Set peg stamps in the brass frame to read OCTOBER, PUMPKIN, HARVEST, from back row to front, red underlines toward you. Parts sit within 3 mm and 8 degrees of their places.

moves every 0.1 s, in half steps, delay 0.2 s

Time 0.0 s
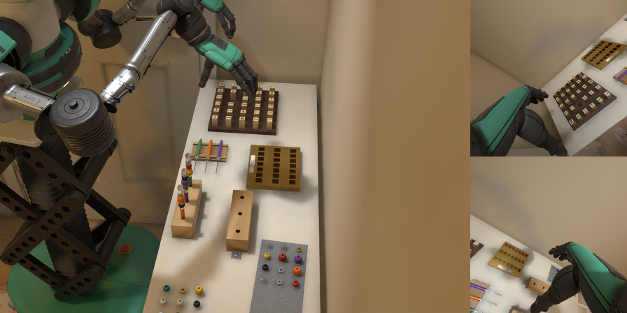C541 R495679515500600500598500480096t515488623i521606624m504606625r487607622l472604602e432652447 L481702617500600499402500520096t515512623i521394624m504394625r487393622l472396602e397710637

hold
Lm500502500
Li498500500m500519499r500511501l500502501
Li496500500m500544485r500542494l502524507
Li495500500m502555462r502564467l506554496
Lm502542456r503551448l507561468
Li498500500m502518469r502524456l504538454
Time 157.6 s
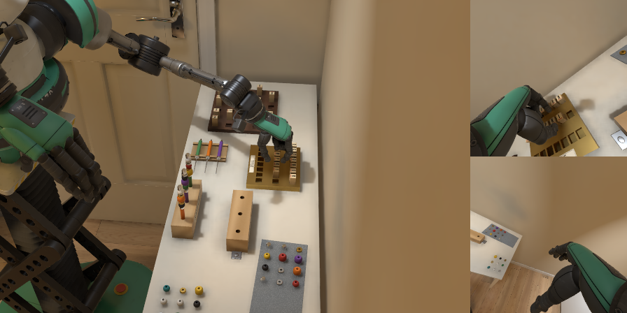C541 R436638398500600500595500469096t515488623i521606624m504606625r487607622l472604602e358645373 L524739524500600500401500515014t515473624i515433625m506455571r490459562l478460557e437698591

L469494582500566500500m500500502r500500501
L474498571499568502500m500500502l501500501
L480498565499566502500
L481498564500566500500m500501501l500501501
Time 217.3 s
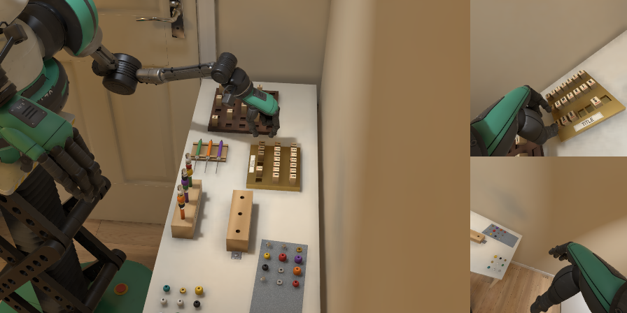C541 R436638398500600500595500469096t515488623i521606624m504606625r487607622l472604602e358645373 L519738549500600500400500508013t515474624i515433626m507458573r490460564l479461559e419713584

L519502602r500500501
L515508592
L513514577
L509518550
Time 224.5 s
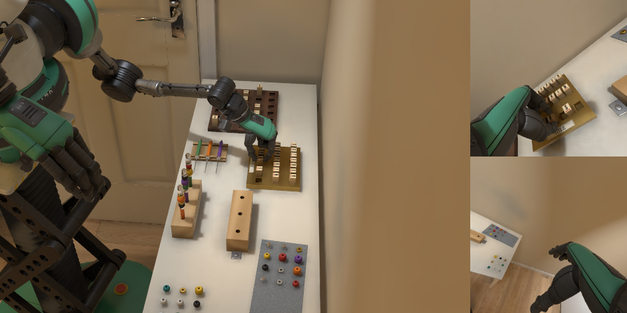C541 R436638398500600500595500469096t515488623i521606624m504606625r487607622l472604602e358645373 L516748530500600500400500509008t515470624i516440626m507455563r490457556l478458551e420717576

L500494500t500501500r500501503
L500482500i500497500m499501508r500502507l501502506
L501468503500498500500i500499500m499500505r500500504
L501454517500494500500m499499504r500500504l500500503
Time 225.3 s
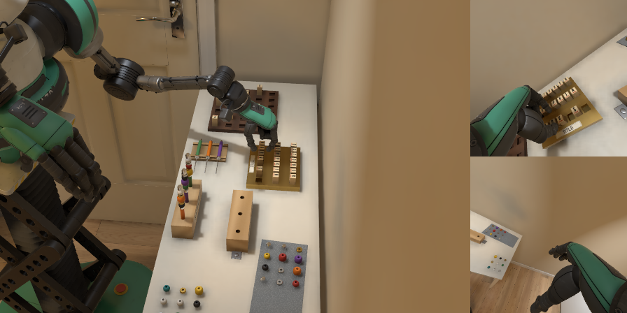C541 R436638398500600500595500469096t515488623i521606624m504606625r487607622l472604602e358645373 L516738535500600500400500503012t515472624i515434625m506456571r490459564l478460558e421715578

L502492613500442500500m500500502r500501501
L503496601500438500500r500501501
L502500591502438501500
L503500582502438501500
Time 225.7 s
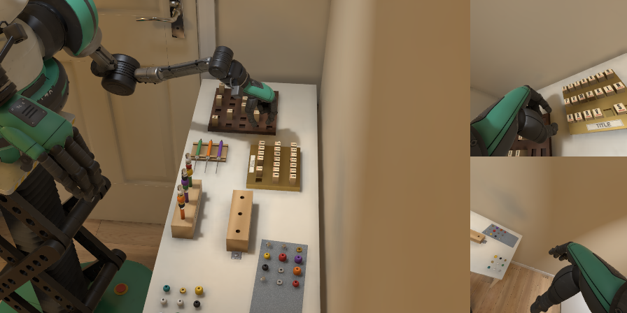C541 R436638398500600500595500469096t515488623i521606624m504606625r487607622l472604602e358645373 L517735558500600499405500468012t515472624i515434625m506457574r490459566l478461559e418715580

L502500579502436501500
L502502579502436501500
L503502582502438501500
L504500588500438500500
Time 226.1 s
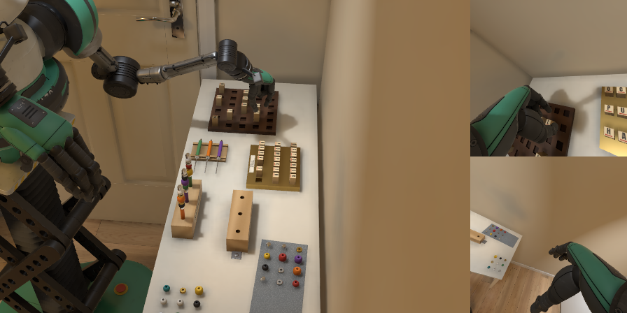C541 R436638398500600500595500469096t515488623i521606624m504606625r487607622l472604602e358645373 L517735575500600499428500430012t515472624i515434625m506457574r490460566l478461559e422715577

L503500596500438500500
L503504608502442501500
L502510613502450501500
L503518601503462499500
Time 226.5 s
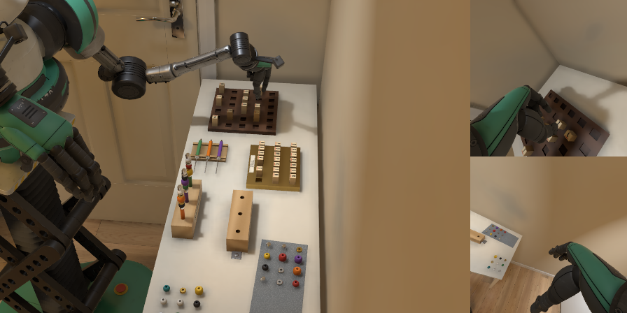C541 R436638398500600500595500469096t515488623i521606624m504606625r487607622l472604602e358645373 L518735593500600499465499407012t515472624i515434625m506457574r490460566l478461559e428713576

L501526581503474499500
L500528549500486500500
L501522524500492500500
L501512506
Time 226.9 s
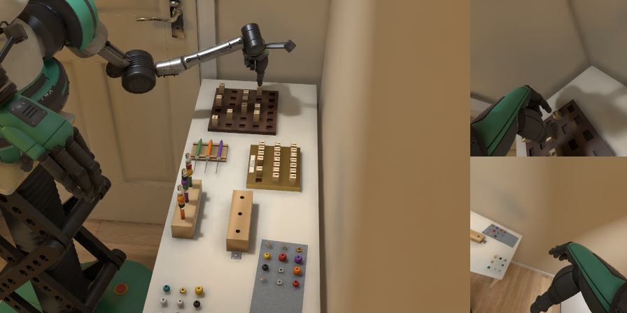C541 R436638398500600500595500469096t515488623i521606624m504606625r487607622l472604602e358645373 L518739613500600500489500401012t515472624i515434625m506457574r490460566l478461559e432710578

hold
L500500500
hold
L500502500t500499500i500502500
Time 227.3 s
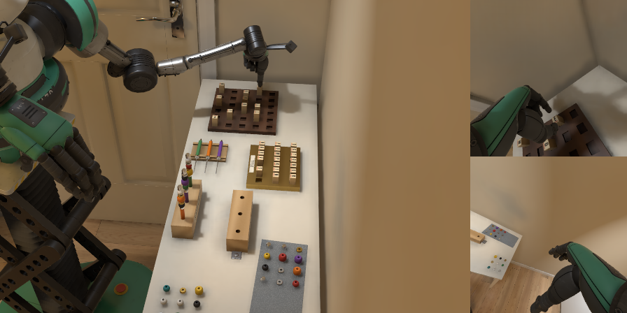C541 R436638398500600500595500469096t515488623i521606624m504606625r487607622l472604602e358645373 L519742614500600500491500400012t515472624i515434625m506457574r490460566l478461559e432710578

L500508500t500496499i500503499
L497514501t500499500i500501500e493502507
L499518502t500496499i500503499e491502506
L499520502t501492498i501507498m500500497r500500497l501500498e494502501
L500516500t501488497i502511497
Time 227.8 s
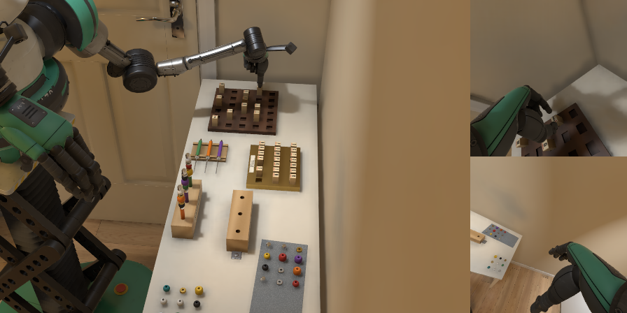C541 R436638398500600500595500469096t515488623i521606624m504606625r487607622l472604602e358645373 L518744614500600500491500400009t515470624i515436625m506457574r490460566l478461559e432710579

L498512499t499503501i499497501m500500501r500500501l500500501
Lt499507502r500500502
L500508500t499508502i498493502
hold
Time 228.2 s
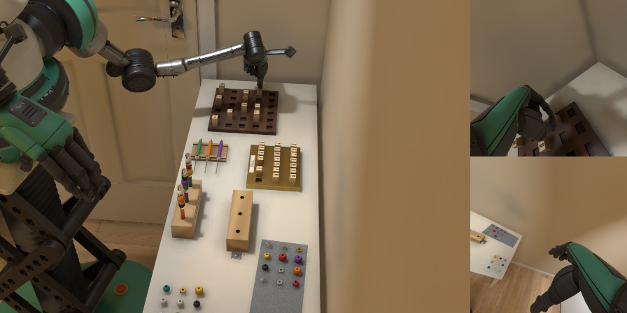C541 R436638398500600500595500469096t515488623i521606624m504606625r487607622l472604602e358645373 L518746614500600500491500400003t515466623i516439624m506457573r490460565l479461558e431710579

Lt500501500i500499500
Lt500499500i500501500
hold
hold
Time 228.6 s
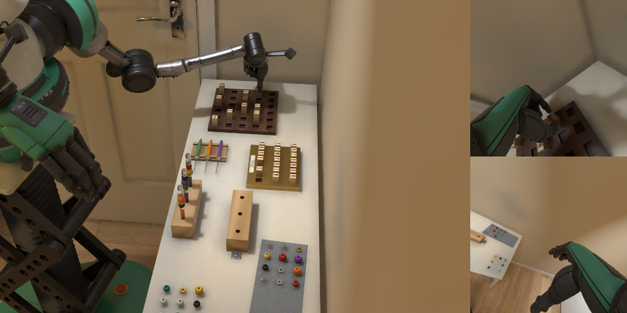C541 R436638398500600500595500469096t515488623i521606624m504606625r487607622l472604602e358645373 L518747614500600500491500400011t515471625i515435625m506456574r490460566l478461560e431710579

L500500500
Lt500493500i500505500
hold
Lt501493500i501506500
Lt501496499i501503499
Lt501491497i502509497m500500498r500500499l501500499
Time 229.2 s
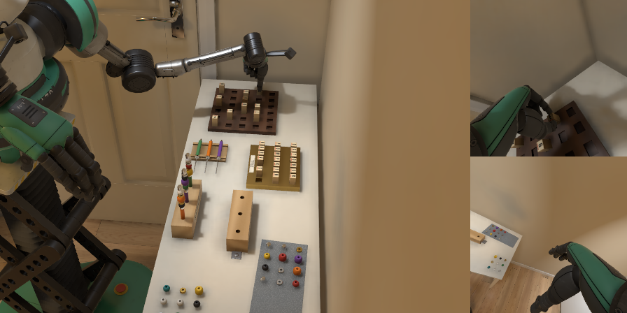C541 R436638398500600500595500469096t515488623i521606624m504606625r487607622l472604602e358645373 L518747614500600500491500400004t515467625i515438626m506457574r490460566l478461560e431710579

Lt501486495i502514495m500500497r500500497l501500497
L500496500t501485495i502515495m500500497
L500486500t501485495i502515495m500500497r500500497
L500466500m500500497r500500497l501500498
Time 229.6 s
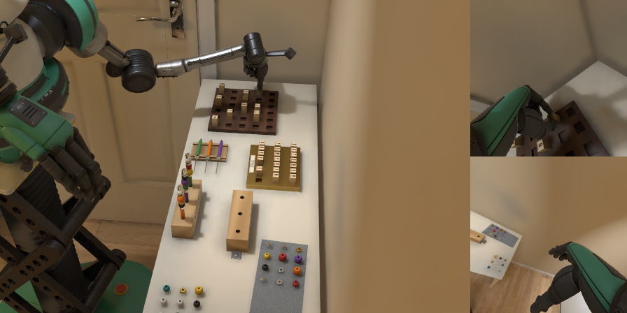C541 R436638398500600500595500469096t515488623i521606624m504606625r487607622l472604602e358645373 L518747614500600500491500400003t515465625i516440626m506456572r490460563l479460557e431710579

L500444500m500500497l501500498
L499434487500506500500m500500497r500500497l500500498
L498436461500512500500m500500497r500500497l500500498
L497450430500522500500
